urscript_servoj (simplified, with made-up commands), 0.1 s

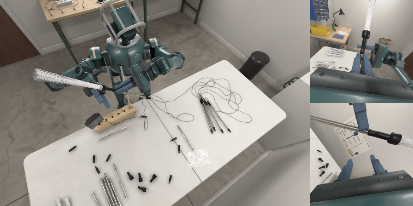R joints 105 51 -63 108 -128 55 -27, 560 -168 1216, 94 34 -1, 9 -23 97, 53. L joints 116 11 -67 51 -48 58 -27, 539 -93 1260, 18 -96 -23, -98 -20 4, 8. Torso joints 212. Base. Camera 907 -63 1770, -46 17 -87, 27 96 4
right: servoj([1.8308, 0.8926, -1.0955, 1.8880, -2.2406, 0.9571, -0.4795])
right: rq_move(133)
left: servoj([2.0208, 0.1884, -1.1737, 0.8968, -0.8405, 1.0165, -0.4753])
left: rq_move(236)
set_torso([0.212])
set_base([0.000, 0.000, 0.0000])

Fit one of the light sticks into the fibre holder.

right: servoj([1.7937, 0.8881, -1.0243, 1.8573, -2.1187, 0.9509, -0.3262])
right: rq_move(126)
left: servoj([1.9834, 0.1405, -1.0130, 0.8424, -0.7890, 0.9631, -0.7329])
left: rq_move(255)
